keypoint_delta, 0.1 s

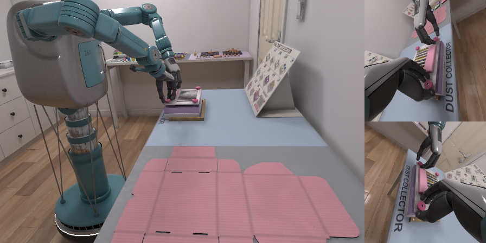R -85 324 1032, 0 100 0, 59 0 81, 30, tips 15 25 124, 24 69 125, 6 69 125. L -63 324 1229, -1 100 0, -52 -1 85, 30, tips 16 -24 124, 24 -69 125, 6 -69 125. Base. Camera 418, -2 39 92, 100 6 0

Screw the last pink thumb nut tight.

R501500501511500498489500500t500500500i500499500m500500500 L501500499495500491507500512t500501500i500500500m500501499 B500500500
